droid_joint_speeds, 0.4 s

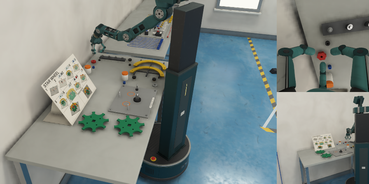R joints -13 44 52 -14 -58 -156, 666 115 75, 1 3 -100, -99 12 -1, 46, tips 0 -32 136, 27 15 136, -27 15 136. Torso joints 747. Base. Camera -975 1382 1053, 56 -61 -56, -73 -68 2

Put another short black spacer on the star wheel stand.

[0.00, 0.00, 0.06, 0.01, -0.05, -0.01, 0.69, 0.000, 0.000, 0.000, 0.000, 0.000, 0.000, 0.000, 0.000, 0.000, -0.078, 0.000, 0.000, 0.000]
